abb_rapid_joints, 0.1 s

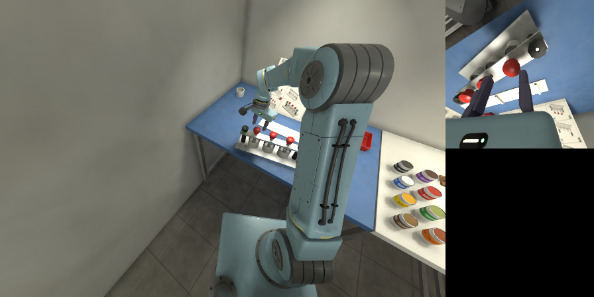R joints -8 28 4 97 -16 69 31, 548 111 168, -7 6 -100, 65 76 0, 47. Torso joints 507. Camera 14 194 637, 61 8 -79, 13 -99 0
MoveAbsJ [-8.3,27.6,3.9,96.9,-15.9,69.0,31.5], vmax, fine, tool0;
g_MoveTo 47.0;
Set_torso [507.0];

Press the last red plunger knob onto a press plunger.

MoveAbsJ [-8.3,23.1,3.9,97.0,-17.5,74.3,29.8], vmax, fine, tool0;
g_MoveTo 70.7;
